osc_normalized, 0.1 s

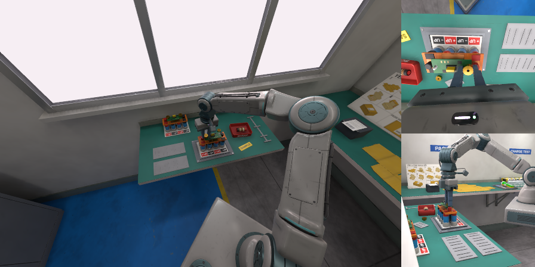R 404 419 121, 0 1 -100, -80 61 1, 23. Base. Head 32 50. Camera -11 191 694, 55 34 -76, 53 -85 0

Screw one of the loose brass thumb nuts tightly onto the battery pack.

[0.000, 0.000, 0.000, 0.000, 0.000, 0.000, 0.77, 0.000, 0.000, 0.000, 0.000, 0.000]
